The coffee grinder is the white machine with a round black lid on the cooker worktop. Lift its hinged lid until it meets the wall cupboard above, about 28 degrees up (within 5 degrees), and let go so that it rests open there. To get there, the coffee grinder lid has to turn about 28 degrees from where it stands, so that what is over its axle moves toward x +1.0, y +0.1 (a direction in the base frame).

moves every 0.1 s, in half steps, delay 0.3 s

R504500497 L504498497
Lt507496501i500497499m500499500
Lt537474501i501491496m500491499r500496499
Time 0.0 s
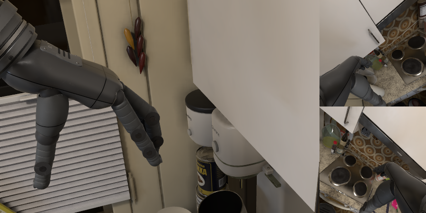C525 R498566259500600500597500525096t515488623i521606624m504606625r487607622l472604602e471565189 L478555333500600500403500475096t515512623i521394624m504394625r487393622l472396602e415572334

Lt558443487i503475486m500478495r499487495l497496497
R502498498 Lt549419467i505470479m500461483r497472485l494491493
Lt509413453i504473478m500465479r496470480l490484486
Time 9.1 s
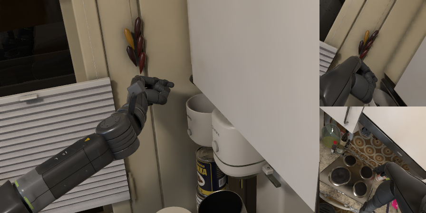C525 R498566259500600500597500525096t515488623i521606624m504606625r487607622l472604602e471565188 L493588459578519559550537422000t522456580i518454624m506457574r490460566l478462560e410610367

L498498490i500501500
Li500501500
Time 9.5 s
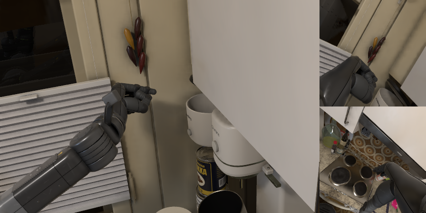C525 R498566259500600500597500525096t515488623i521606624m504606625r487607622l472604602e471565188 L485588453579519559550537421000t522456580i517452625m506457574r490460566l478462560e398622369

hold
L500498498
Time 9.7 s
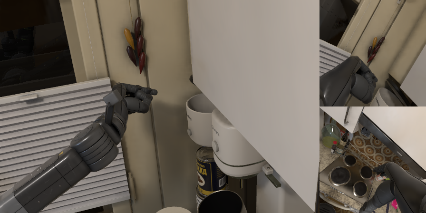C525 R498567259500600500597500525096t515488623i521606624m504606625r487607622l472604602e471564188 L485588452579519559550537421000t522456580i518454624m506457574r490460566l478462560e398622369

L500498498
hold
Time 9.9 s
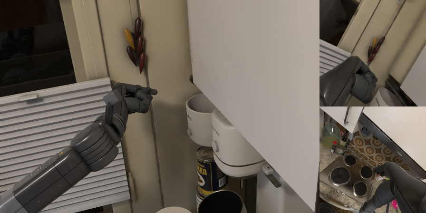C525 R498567259500600500597500525096t515488623i521606624m504606625r487607622l472604602e472565188 L485588453579519559550537421000t522456580i518453624m506457574r490460566l478462560e398622369

hold
hold
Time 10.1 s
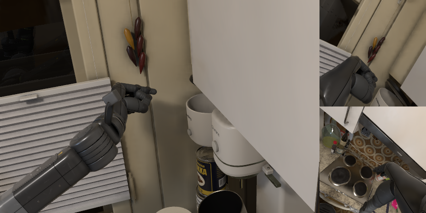C525 R498566259500600500597500525096t515488623i521606624m504606625r487607622l472604602e472565188 L485588453579519559550537421000t522456580i518453624m506457574r490460566l478462560e398622369

hold
hold
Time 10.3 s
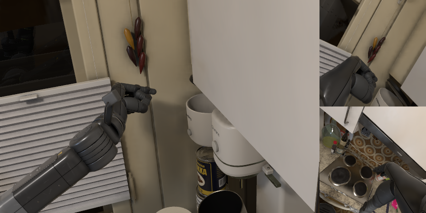C525 R498567259500600500597500525096t515488623i521606624m504606625r487607622l472604602e472565188 L485588453579519559550537421000t522456580i518453624m506457574r490460566l478462560e398622369

hold
hold
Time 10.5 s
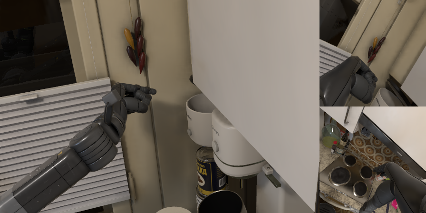C525 R498567259500600500597500525096t515488623i521606624m504606625r487607622l472604602e472565188 L485588453579519559550537421000t522456580i518453624m506457574r490460566l478462560e398622369

hold
hold
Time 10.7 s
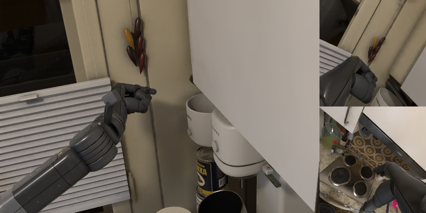C525 R498566259500600500597500525096t515488623i521606624m504606625r487607622l472604602e471564188 L485588453579519559550537421000t522456580i518453624m506457574r490460566l478462560e398622369

hold
hold
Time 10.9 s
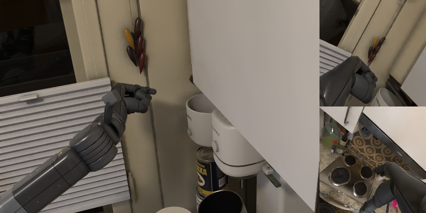C525 R498566259500600500597500525096t515488623i521606624m504606625r487607622l472604602e471564188 L485588453579519559550537421000t522456580i518453624m506457574r490460566l478462560e398622369

done
